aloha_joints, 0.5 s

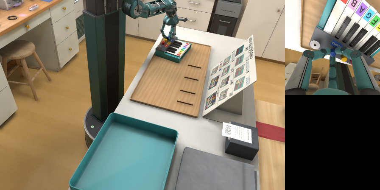R joints -80 -5 96 18 -55 152, 110 334 857, 0 0 -100, 23 -97 0, 16, tips 0 -15 151, 14 8 152, -14 8 152. Torso joints 827. Base. Camera 888 -881 1575, -47 60 -65, 75 66 7
[-1.400, -0.082, 1.669, 0.310, -0.952, 2.645, 0.11, 0.000, -0.015, 0.151, 0.014, 0.008, 0.152, -0.014, 0.008, 0.152, 0.827, 0.000, 0.000, 0.000]

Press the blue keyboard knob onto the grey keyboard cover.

[-1.399, -0.085, 1.705, 0.304, -0.983, 2.656, 0.13, 0.000, -0.017, 0.151, 0.016, 0.009, 0.151, -0.015, 0.009, 0.151, 0.827, 0.000, 0.000, 0.000]
